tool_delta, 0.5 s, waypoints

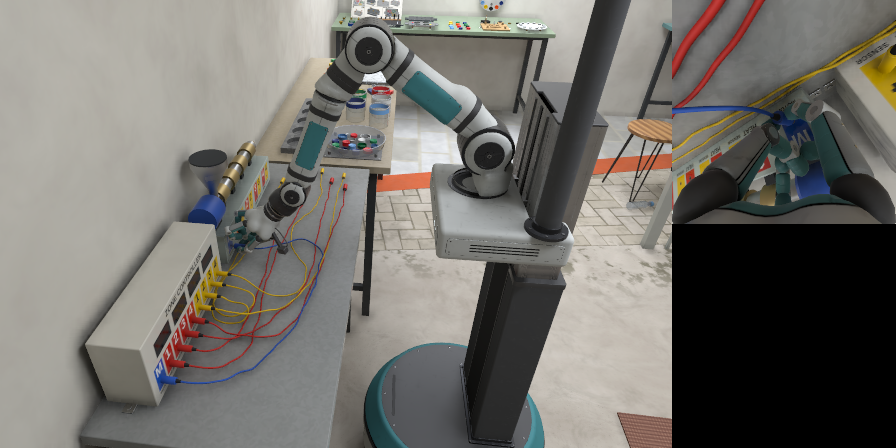R -266 825 1122, -65 75 9, -75 -66 10, 38, tips 0 28 100, 14 -5 146, 16 22 107, -17 21 107, -12 -4 144. Base. Camera 872, 0 56 83, 100 0 0

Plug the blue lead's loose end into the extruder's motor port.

R500505504499500500501t500500501i512497498m500500501r500501500l488497498 B500500500
